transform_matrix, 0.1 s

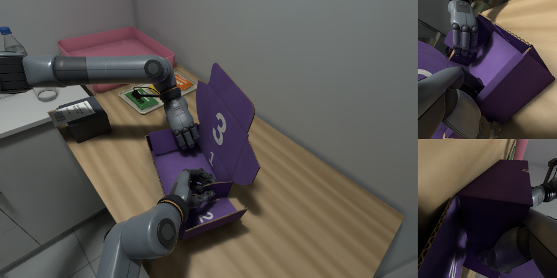R 515 -86 42, 81 -32 -49, 36 93 0, 0, tips 17 39 123, 24 54 124, 6 52 124, -13 52 120. L 597 100 30, 25 -9 -96, 36 93 0, 28, tips 18 -22 123, 25 -68 124, 6 -66 124, -14 -62 121. Base. Camera 258 -290 551, 54 46 -70, 70 -71 8
right matrix: -0.457 0.363 0.812 0.515 0.177 0.932 -0.317 -0.086 -0.872 -0.002 -0.490 0.042; gripper: 0.000; thumb: 0.017 0.039 0.123; index: 0.024 0.054 0.124; middle: 0.006 0.052 0.124; ring: -0.013 0.052 0.120
left matrix: -0.900 0.357 0.251 0.597 0.345 0.934 -0.094 0.100 -0.268 0.002 -0.963 0.030; gripper: 0.028; thumb: 0.018 -0.022 0.123; index: 0.025 -0.068 0.124; middle: 0.006 -0.066 0.124; ring: -0.014 -0.062 0.121
base: 0.000 0.000 0.000

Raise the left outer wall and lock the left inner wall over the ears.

right matrix: -0.455 0.362 0.814 0.516 0.174 0.932 -0.317 -0.086 -0.874 -0.003 -0.487 0.039; thumb: 0.018 0.054 0.118; index: 0.023 0.046 0.121; middle: 0.006 0.046 0.121; ring: -0.013 0.049 0.118
left matrix: -0.921 0.356 0.159 0.597 0.346 0.934 -0.087 0.099 -0.179 -0.025 -0.984 0.029; gripper: 0.027; thumb: 0.017 -0.024 0.124; index: 0.025 -0.071 0.125; middle: 0.006 -0.062 0.125; ring: -0.014 -0.064 0.121
